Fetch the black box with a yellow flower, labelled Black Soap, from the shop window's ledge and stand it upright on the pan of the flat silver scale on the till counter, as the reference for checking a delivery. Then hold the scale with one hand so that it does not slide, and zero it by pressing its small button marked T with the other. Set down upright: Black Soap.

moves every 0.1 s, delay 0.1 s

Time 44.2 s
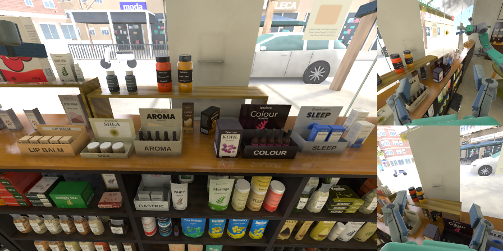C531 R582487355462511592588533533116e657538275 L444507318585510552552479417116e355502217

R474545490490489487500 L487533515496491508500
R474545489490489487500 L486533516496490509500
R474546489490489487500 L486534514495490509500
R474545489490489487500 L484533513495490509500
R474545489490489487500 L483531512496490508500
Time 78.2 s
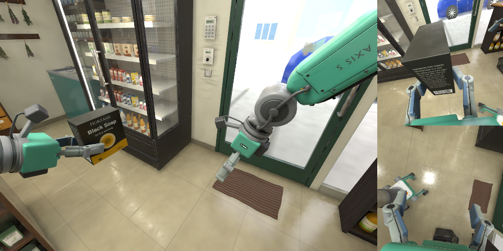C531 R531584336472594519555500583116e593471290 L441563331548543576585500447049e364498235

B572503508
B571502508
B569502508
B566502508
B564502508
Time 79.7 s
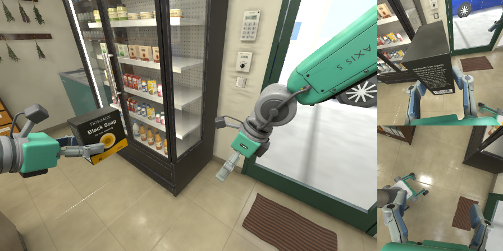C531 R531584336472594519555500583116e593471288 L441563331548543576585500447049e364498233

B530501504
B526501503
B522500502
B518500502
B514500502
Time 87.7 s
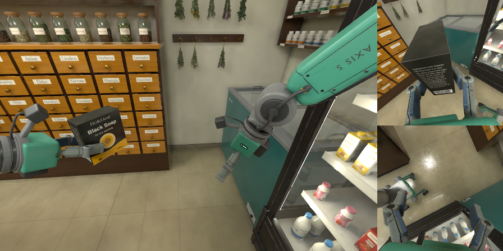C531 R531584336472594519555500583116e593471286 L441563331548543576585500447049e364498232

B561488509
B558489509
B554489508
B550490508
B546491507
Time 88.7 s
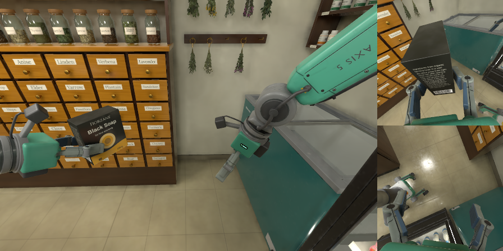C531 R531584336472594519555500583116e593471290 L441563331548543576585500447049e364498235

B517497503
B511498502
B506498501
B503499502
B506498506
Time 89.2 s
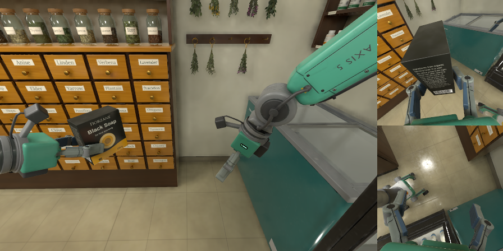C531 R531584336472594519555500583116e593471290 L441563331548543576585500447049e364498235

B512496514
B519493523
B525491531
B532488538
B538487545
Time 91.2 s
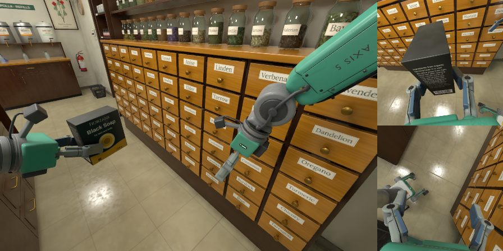C531 R531584336471594519555500583116e591471290 L440563331548543576585500447049e362499234

B563481574
B559482570
B554483565
B550484560
B545485554
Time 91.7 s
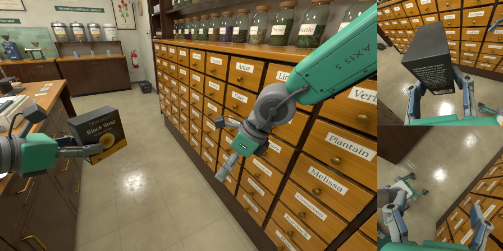C531 R531584336472594519555500583116e593471285 L440563331548543576585500447049e363499235

B539487547
B533489540
B527490533
B521492525
B514495517
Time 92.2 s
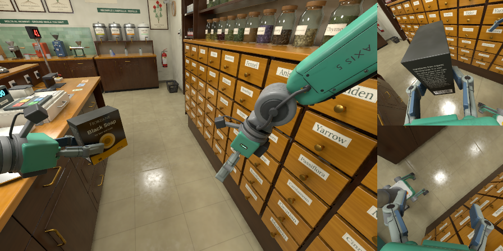C531 R531584336472594519555500583116e593471288 L440563331548543576585500447049e364498234

B508498509
hold
hold
hold
hold
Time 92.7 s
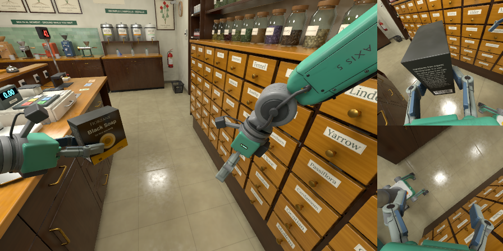C531 R531584336471594519555500583116e592471290 L441563331548543576585500447049e364498235

hold
hold
hold
hold
B502498502
B505495507
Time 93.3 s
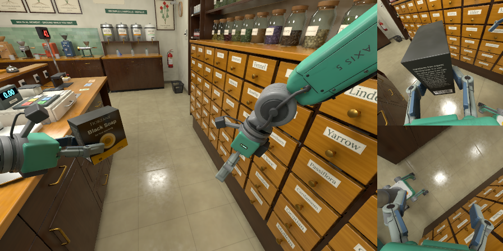C531 R531584336472594519555500583116e593471290 L441563331548543576585500447049e364498235

B508491512
B511487517
B515483521
B519479526
B522476531
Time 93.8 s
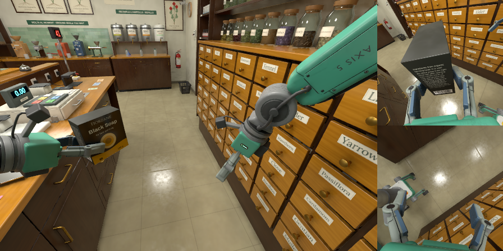C531 R532584337472594519555500583116e594471289 L441563332548543577585500447049e365498236

B525473536
B529469540
B532466544
B534464548
B537461552
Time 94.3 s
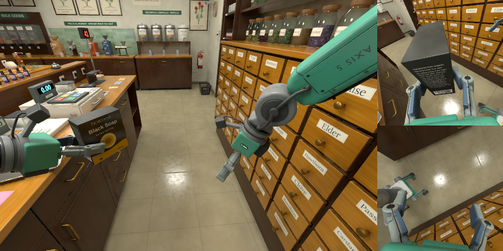C531 R532584337472594519555500583116e593471287 L441563332548543577585500447049e364498236

B540458556
B542456558
B545454562
B547452565
B549451566
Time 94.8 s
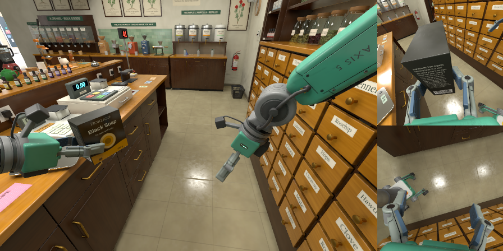C531 R531584337472594519555500583116e593471286 L441563332548543577585500447049e363498236

B550449568
B552447571
B552447572
B553446572
B554445574
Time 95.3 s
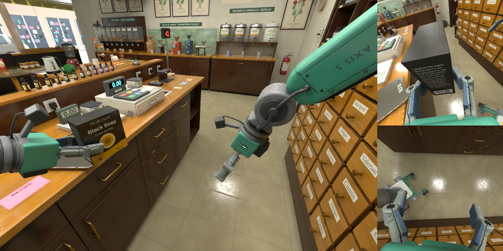C531 R531584336471594519555500583116e592471285 L440563331548543576585500447049e362499236

B555445574
B555445574
B554446573
B554446574
B553446573
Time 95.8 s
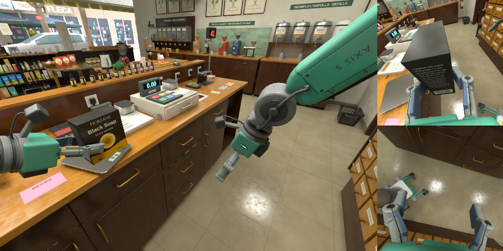C531 R531584336471594519555500583116e591471285 L440563331548543576585500447049e361499236

B552447571
B551448570
B549450568
B547451565
B546453562
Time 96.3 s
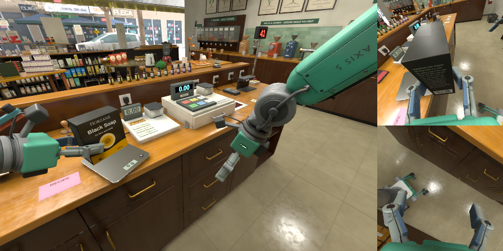C531 R531584336471594519555500583116e591471285 L440563331548543576585500447049e361499235

B544455560
B542457557
B538460553
B536463550
B533466546
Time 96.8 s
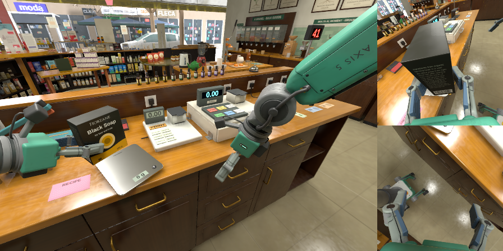C531 R531584336471594519555500583116e592471290 L440563331548543576585500447049e363499235

B530468542
B526471538
B523474534
B520478529
B517482524
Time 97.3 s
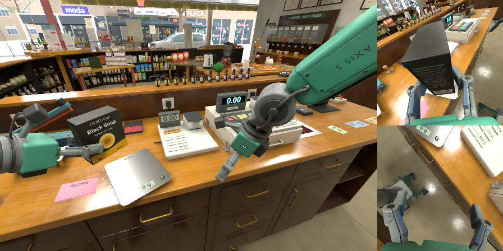C531 R531584336471594519555500583116e591471288 L440563331548543576585500447049e362499235

B513485519
B510489514
B507493509
hold
hold
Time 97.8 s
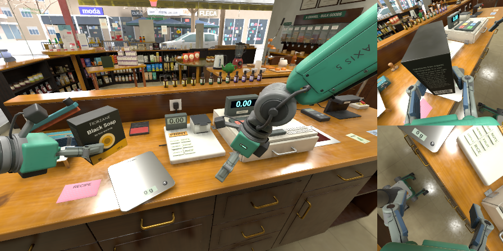C531 R531584336471594519555500583116e591471290 L440563331548543576585500447049e363499235

hold
hold
hold
hold
R493502502500499500489 L503509508
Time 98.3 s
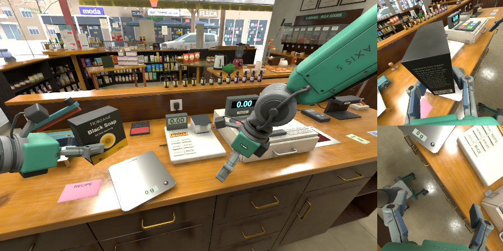C531 R531584336472594519555500583116e593471290 L441563331548543576585500447049e364498235

R484505504500498501473 L506521518500501500500
R477509507500498501500 L507532528500502500500
R474510509501498501460 L508535532
R473510508501497501460 L509537532501502500500
R473509507501497501460 L510537530501502500500
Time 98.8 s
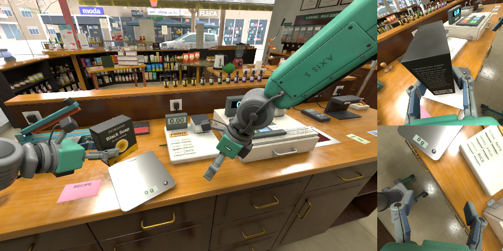C531 R523588339470594518553500585099e584473296 L443575342549544575584500445049e365509248

R474509507501497501481 L509538529501502500500
R474510508501497501480 L508539527500502500500
R474510508501497502500 L506539518
R474510508501497502482 L503538508
R474509508 L501534501
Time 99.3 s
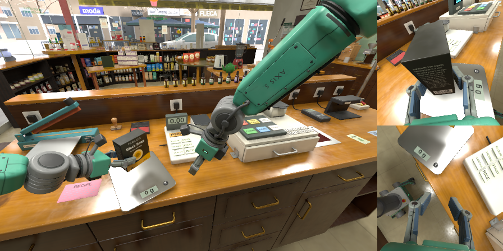C531 R507595344467593518548500588036e573479304 L448598357552544573582500442049e368531263

R474509508500498501482 L500528498
R473509508500497501500e480518515 L500521498e501522503
R475510508501497501488e480517513 L501513499e502514503
R479507506501498501500e485515511 L501507499
R486504504501498501500 L501502498
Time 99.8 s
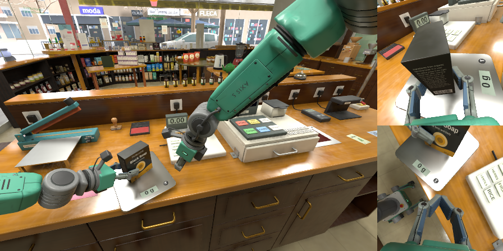C531 R493600349466592516543500590000e563486311 L448611357552543574582500442049e369544265

R494501501 L501500498
R499500499
hold
hold
hold
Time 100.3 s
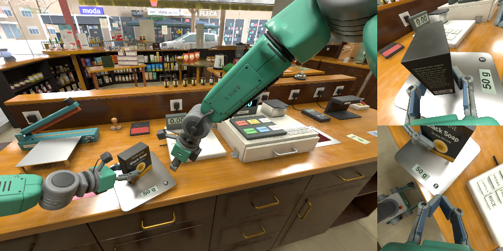C531 R490602350465592517542500591000e560489313 L448612357552544574582500442049e368545265

hold
R502499499
hold
hold
hold
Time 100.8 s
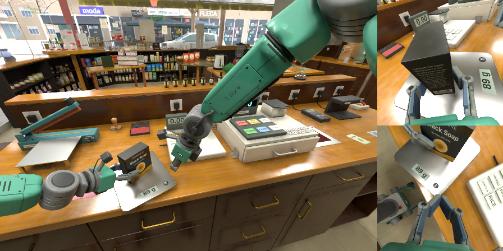C531 R490602350465592517542500591000e560489313 L448612357552544574582500442049e368545265

R501498499 L501498499500500500535
hold
hold
hold
hold
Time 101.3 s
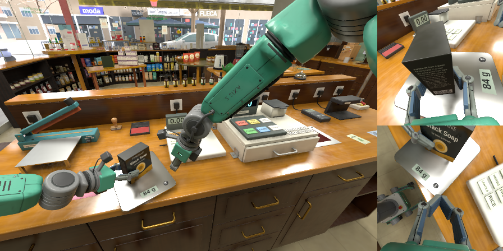C531 R490602350465592517542500591000e560489313 L448612357552544573582500442058e368545265

hold
hold
hold
R499501499 L498496495499500501500
R496506500 L493492487498499502500
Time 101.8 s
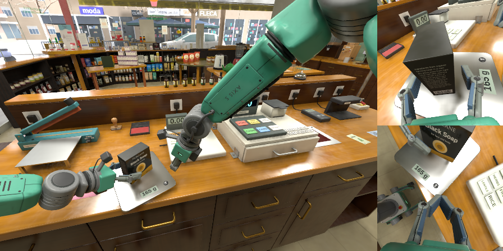C531 R490602350465592517542500591000e560489313 L448612357552544573582500442084e368545265

R492510500 L492489480495499504489
R489512500 L496489474491500506500
R488514500 L505492474487499508462
R488515501 L517499476484498510500
R490515502 L525504478483498511460
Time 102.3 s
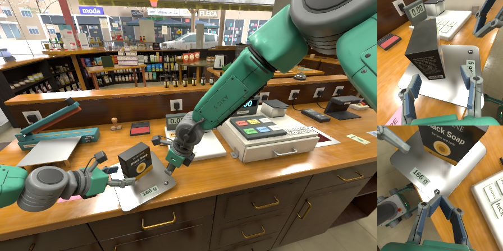C531 R485608351465592516542500591000e554493315 L447608346546559567583499444073e371526264

R492514502 L527506479483498512460
R494512500 L525508481483498512460
R497508499 L522510484483498512500
R500507499 L517512489484498511500
R501507499 L510514496486498509500
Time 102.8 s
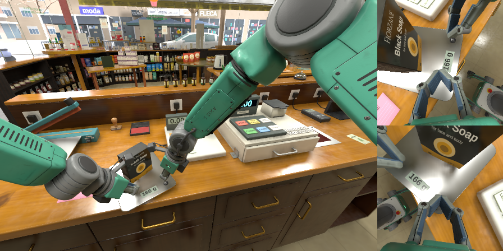C531 R481615352465592516542500591000e548499317 L458613337530583547585500447000e407499275

R500506499 L505515500489499507500
R499504499 L502512501492500505500
R499502499 L500506500496500503500
L500501499
hold
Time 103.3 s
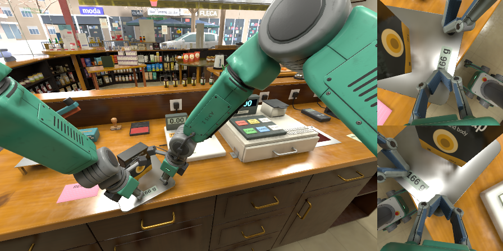C531 R480618352465592516542500591000e545501317 L459619337520592534586500448000e433496278

L500499498500500500500
hold
hold
hold
R499498498 L498499498
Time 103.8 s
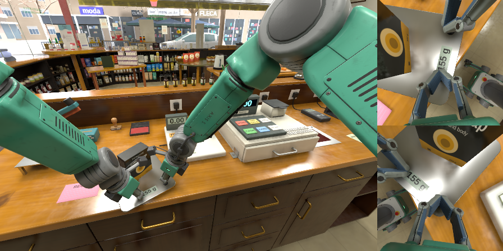C531 R480618352465592516542500591000e545501317 L460620337520592534586500448000e434496278

hold
hold
hold
hold
R500499499
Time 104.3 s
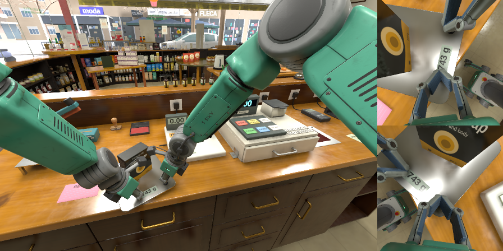C531 R480618351465592517542500591000e545501317 L459620337520592534586500448000e433496278

hold
L500498499
L500497497
L501497495
L501497494
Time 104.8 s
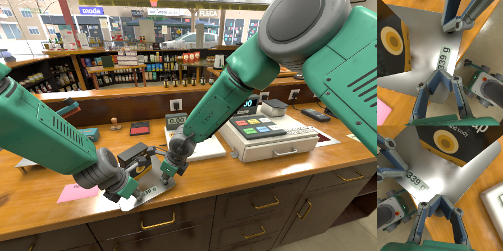C531 R480618351465592516542500591000e545501317 L459619336520592534586500448000e433496278

L501498495
hold
L500499498
hold
hold
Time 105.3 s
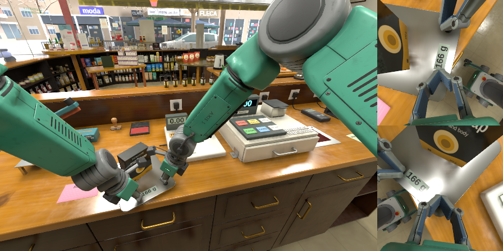C531 R480618351465592516542500591000e545501317 L460619335520592534586500448000e433495277

hold
L500500499
L500501499
L500502499
L500502499
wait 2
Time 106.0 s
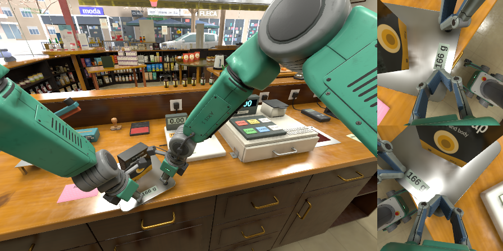C531 R480618352465592517542500591000e545501317 L460620335520592534586500448000e432496278

hold
hold
hold
R500501499
R500502499 L500501499
R500503499
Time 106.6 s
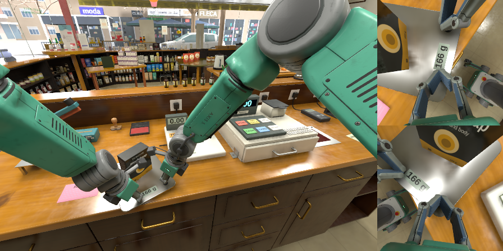C531 R480619352465592517542500591000e545501317 L460620335520592534586500448000e432496278

R500502499
R500501499
R500499499
R500496499
R500491499
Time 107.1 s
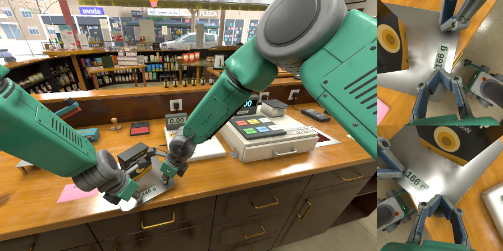C531 R480619352465592517542500591000e544502318 L460620335520592534586500448000e433496278

R500484499
R502478498500500501516
R509474494
R518471490500500500538e519478490
R524471486
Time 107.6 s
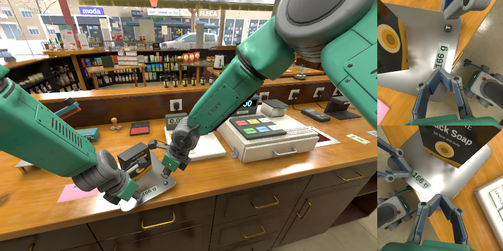C531 R483610350464592517542500591007e550496316 L460620335520592534586500448000e433496278

R528471484500500500540
R530472484500500500521
R529473485499500499519 L500502499
R523478487499500499500
R516484490
